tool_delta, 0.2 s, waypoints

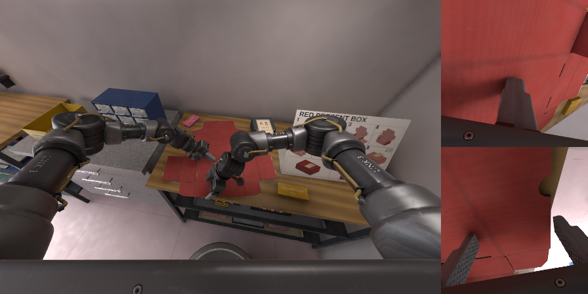R -51 612 288, -43 90 3, 2 4 -100, 91. L -40 612 436, 69 72 -2, 72 -69 0, 0. Base. Head 0 50. Camera 628, 0 76 64, 100 0 0

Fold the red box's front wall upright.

R504498507497501501497 L499494506502499499500
